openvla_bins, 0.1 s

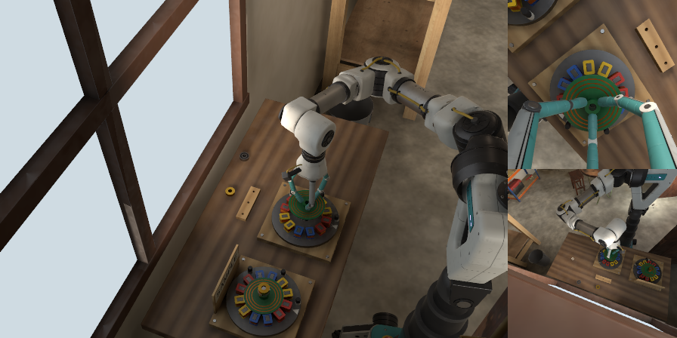R 151 93 1583, 0 63 77, -4 -77 63, 20, tips 0 -16 199, 14 8 199, -14 9 199. Base. Camera 1386, 0 -64 -77

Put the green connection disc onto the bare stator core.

128 130 130 128 128 128 8 128 128 128 128 128 128 128 128 128 128 128 128
